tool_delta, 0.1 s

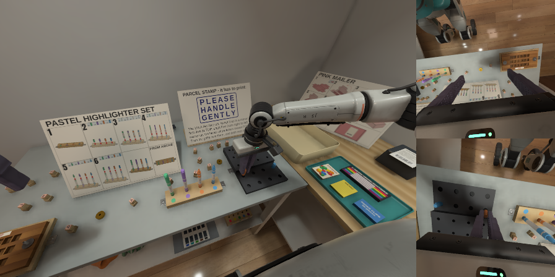R 148 473 334, -1 100 0, -95 -1 -31, 12. L -398 218 107, 0 100 0, -94 0 -33, 128. Base. Head -19 42. Camera 1311, 0 67 74, 100 0 0

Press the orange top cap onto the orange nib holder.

R500510455500500500488 L500500500 B500500500 E501500
